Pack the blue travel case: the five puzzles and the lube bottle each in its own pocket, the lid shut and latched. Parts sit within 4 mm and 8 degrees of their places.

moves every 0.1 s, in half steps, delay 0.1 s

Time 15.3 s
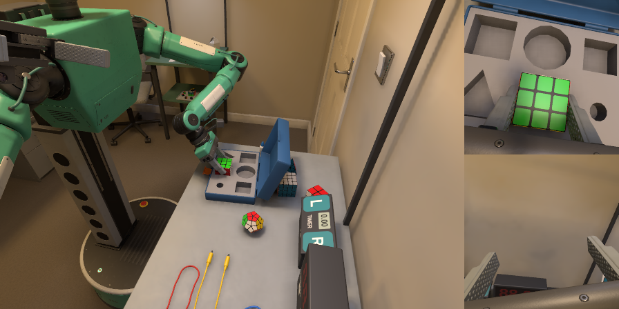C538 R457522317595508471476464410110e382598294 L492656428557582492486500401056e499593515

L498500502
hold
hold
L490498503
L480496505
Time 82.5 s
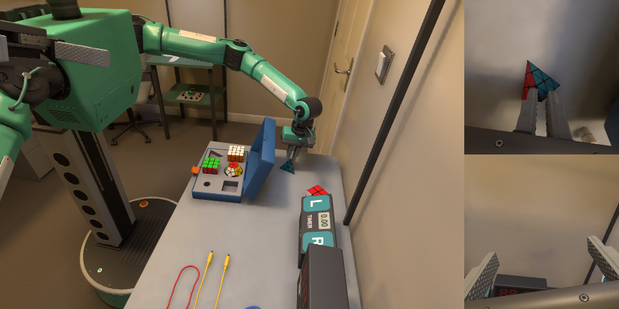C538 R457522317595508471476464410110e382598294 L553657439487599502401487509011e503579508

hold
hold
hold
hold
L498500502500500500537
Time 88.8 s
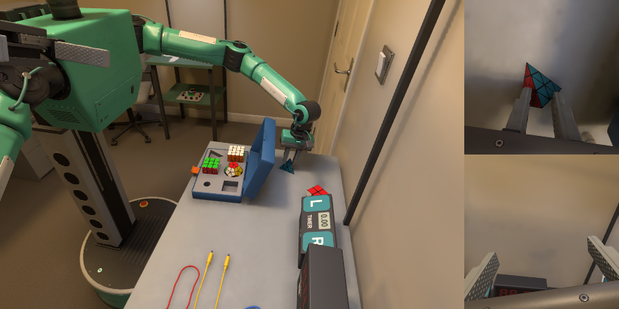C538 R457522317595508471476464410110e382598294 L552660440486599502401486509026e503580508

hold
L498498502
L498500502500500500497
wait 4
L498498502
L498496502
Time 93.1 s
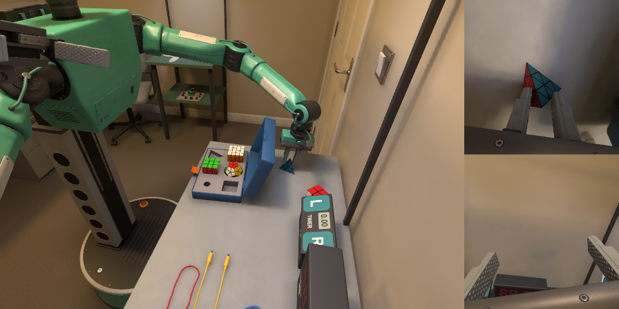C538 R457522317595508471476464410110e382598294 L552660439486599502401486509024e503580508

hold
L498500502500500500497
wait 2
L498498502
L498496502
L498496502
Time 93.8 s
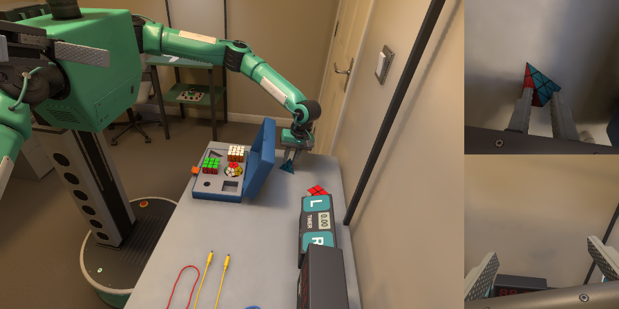C538 R457522317595508471476464410110e382598294 L552659439486599502401486509023e503580508

hold
L498498502500500500497
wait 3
L498496502
hold
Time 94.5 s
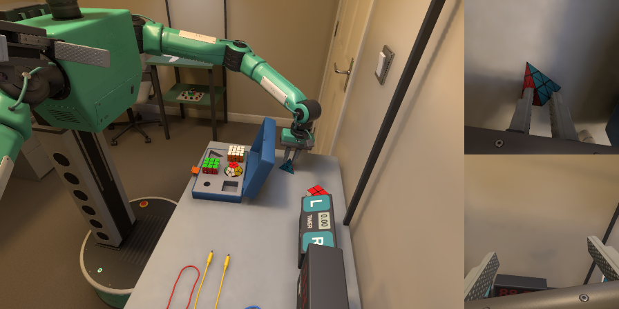C538 R457522317595508471476464410110e382598294 L552659439486599502401486509021e503580508

hold
L498498502498500500497
hold
hold
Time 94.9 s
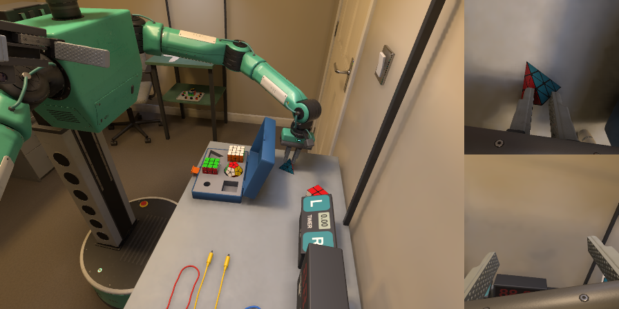C538 R457522317595508471476464410110e382598294 L552658439486599501401486509019e503580508

hold
L498500504500500500497
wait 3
L500500502
L500498502
L498498502
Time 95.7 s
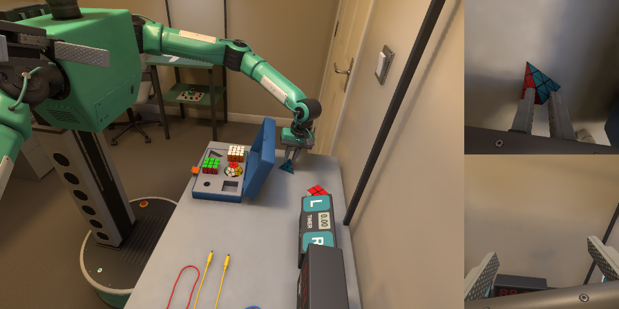C538 R457522317595508471476464410110e382598294 L552658440486599501401486509018e503579508

hold
hold
L498496502500500500497
hold
hold
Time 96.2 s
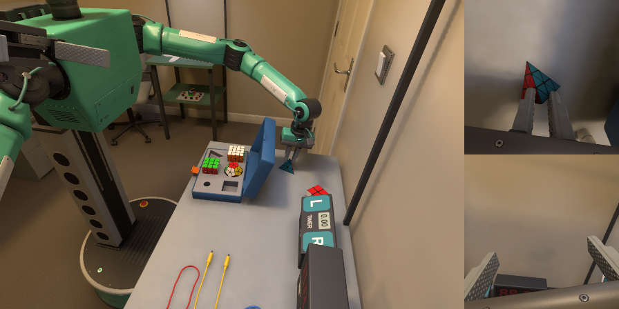C538 R457522317595508471476464410110e382598294 L552658440486599501401486509016e503579509

L498498502500500498497
hold
L498500502500500500500
hold
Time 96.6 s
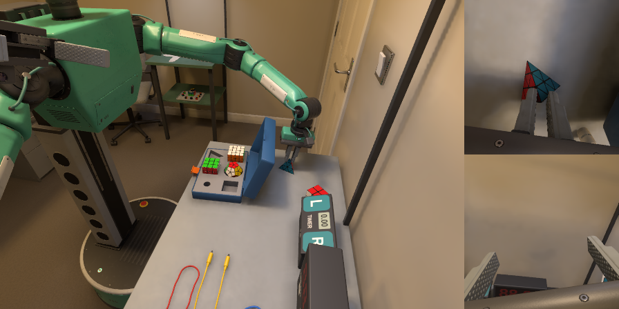C538 R457522317595508471476464410110e382598294 L552657439487599501401486509013e503579509

L498502502500500500497
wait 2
L498498504
L498496504
hold
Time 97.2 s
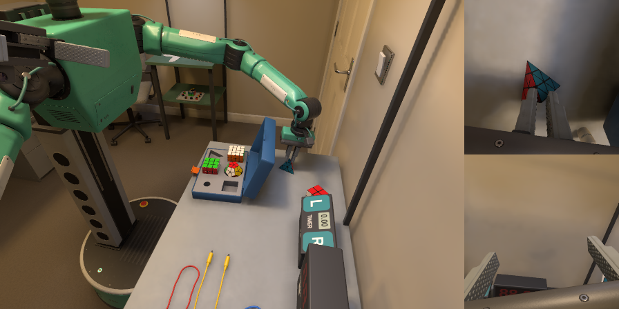C538 R457522317595508471476464410110e382598294 L552657439486599502401486509012e503579509

L498498502
hold
L498500502500500500497
L498500502500500500535
hold
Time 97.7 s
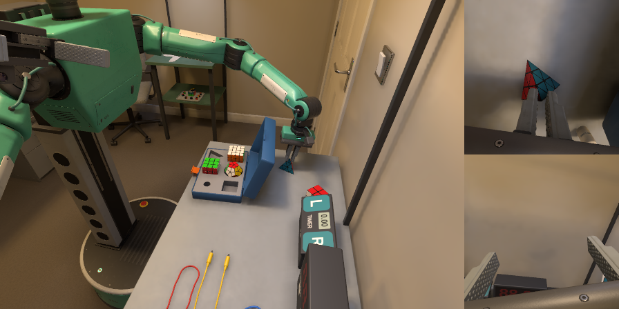C538 R457522317595508471476464410110e382598294 L552657440486599502401486509011e503578509

hold
hold
L498494502
L500486502
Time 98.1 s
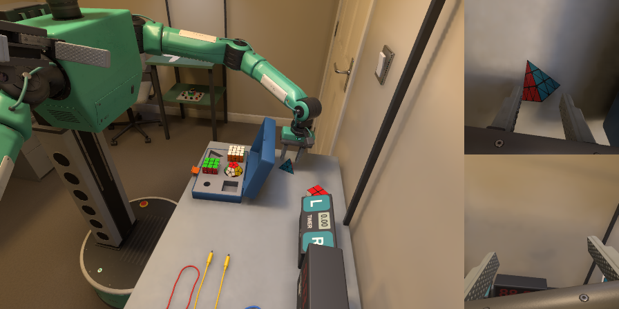C538 R457522317595508471476464410110e382598294 L552657440486599502401486509046e503579509

L500478502
L500476502
L498482502
L498490502
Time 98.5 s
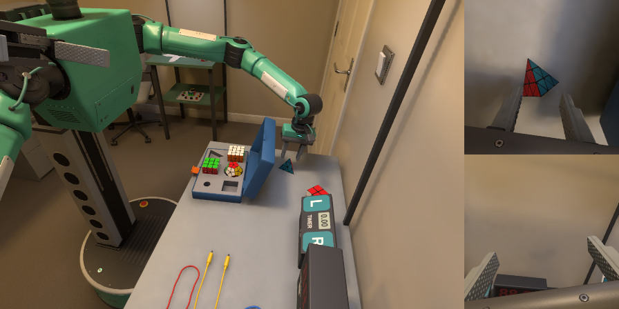C538 R457522317595508471476464410110e382598294 L552653440486599502401486509046e503577509

hold
hold
hold
L496508502
L494520504
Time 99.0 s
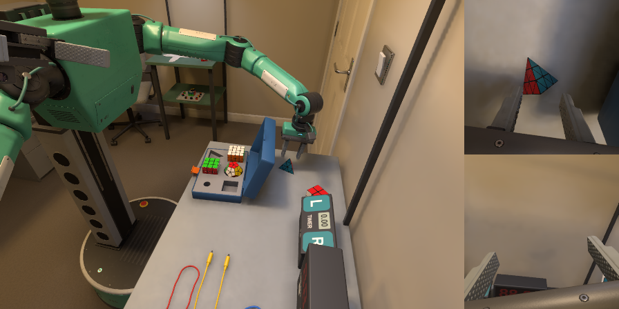C538 R457522317595508471476464410110e382598294 L552652439486599502401486509046e503576510

L494532504
L494538502498500500497
L496532500
L498518502500500500500
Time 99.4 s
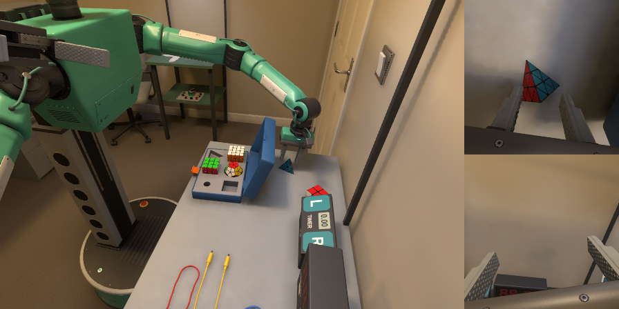C538 R457522317595508471476464410110e382598294 L552658440486599502401486509046e503580509

L498506502
hold
L498498502500500500497
L498498502500500500496
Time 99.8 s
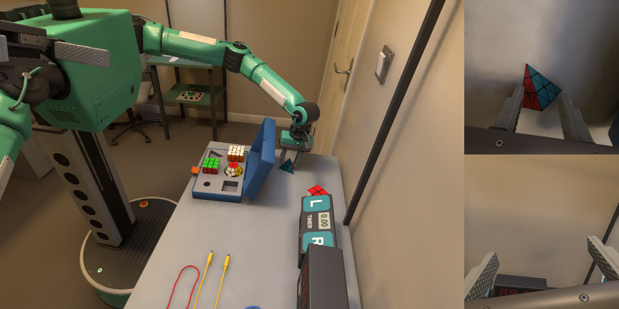C538 R457522317595508471476464410110e382598294 L551661440486599502401486509043e502581508

L498498502500500500497
hold
L498498502500500500497
hold
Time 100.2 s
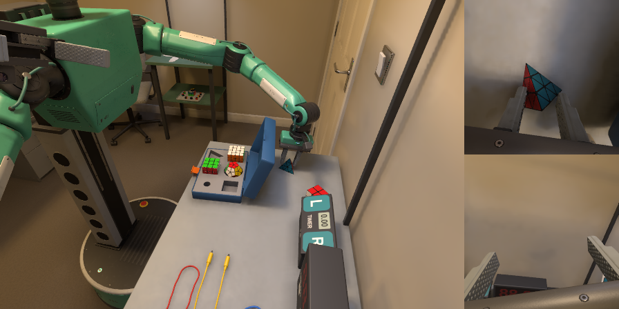C538 R457522317595508471476464410110e382598294 L551661440486599502401486509037e502581508

L498498502498500500497
hold
L498500502500500498497
hold
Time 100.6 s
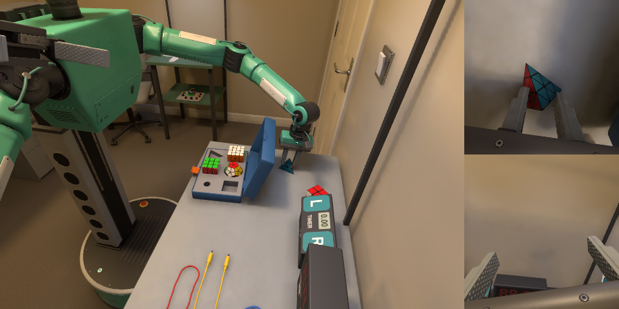C538 R457522317595508471476464410110e382598294 L551661440486599501401486509031e502581509

L498500502500500500500
hold
hold
L500502506500502500500
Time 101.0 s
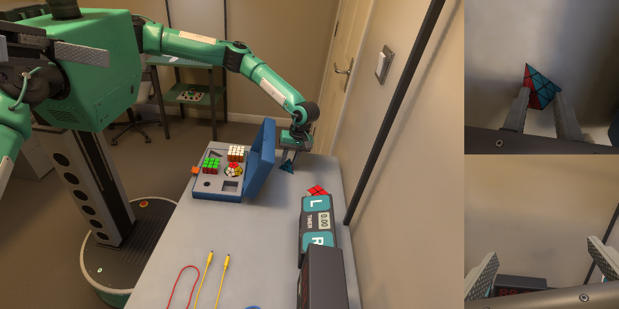C538 R457522317595508471476464410110e382598294 L551661440486599501401486509030e502581509

L503502512500506500497
L508502522500510500496
L512502529500516500508
L517502537500520500500
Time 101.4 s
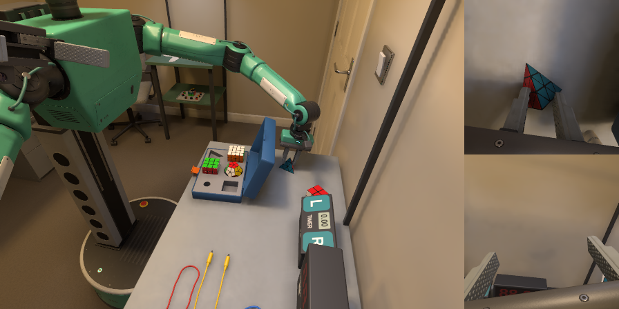C538 R457522317595508471476464410110e382598294 L552661441486599502402486513029e502581509

L519502543500524500500
L519504545500526500500
L519504545500526500500
L519504545500526500500
